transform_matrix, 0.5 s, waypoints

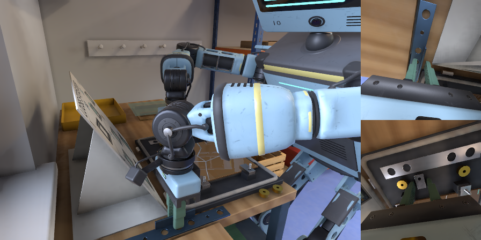R 511 -190 31, -1 0 -100, -100 1 1, 31. L 653 121 19, 1 0 -100, -1 -100 0, 20. Base. Camera 806 459 372, -40 -85 -35, -90 43 1
right matrix: -0.010 -1.000 -0.011 0.511 -1.000 0.010 -0.003 -0.190 0.003 0.011 -1.000 0.031; gripper: 0.031
left matrix: 1.000 -0.011 0.010 0.653 -0.012 -1.000 0.004 0.121 0.010 -0.004 -1.000 0.019; gripper: 0.020
base: 0.000 0.000 0.000

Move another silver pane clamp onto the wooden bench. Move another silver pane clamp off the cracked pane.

right matrix: -0.009 -1.000 -0.011 0.486 -1.000 0.009 -0.003 -0.178 0.003 0.011 -1.000 0.081
left matrix: 0.751 -0.660 0.013 0.631 -0.660 -0.751 0.001 0.106 0.010 -0.009 -1.000 0.085; gripper: 0.026
base: -0.001 0.000 -0.001
